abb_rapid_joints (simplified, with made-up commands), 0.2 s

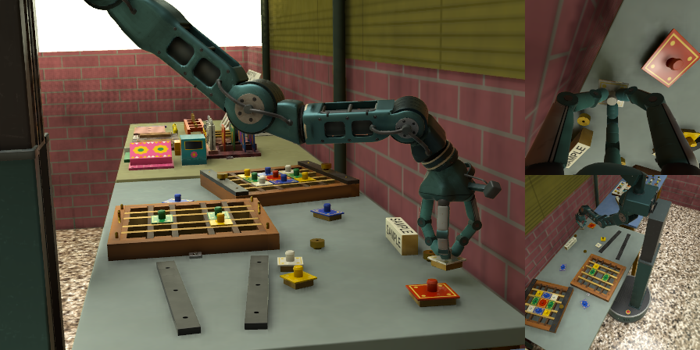R joints 24 43 50 17 -56 152, 627 -216 56, 0 0 -100, -100 3 0, 13, tips 0 -16 151, 12 7 151, -13 7 151. Torso joints 702. Base. Camera 104 -1409 438, 16 97 -19, 98 -17 -3
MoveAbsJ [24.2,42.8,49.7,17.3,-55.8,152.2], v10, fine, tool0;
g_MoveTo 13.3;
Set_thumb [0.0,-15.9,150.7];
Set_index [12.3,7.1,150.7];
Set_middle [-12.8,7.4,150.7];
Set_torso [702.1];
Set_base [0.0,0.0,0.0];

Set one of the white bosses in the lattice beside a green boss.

MoveAbsJ [23.6,40.0,60.9,16.5,-64.0,153.9], v300, fine, tool0;
g_MoveTo 0.0;
Set_thumb [0.0,-9.6,147.9];
Set_index [3.8,2.4,146.5];
Set_middle [-4.3,2.7,146.5];
Set_base [-0.1,0.0,0.0];
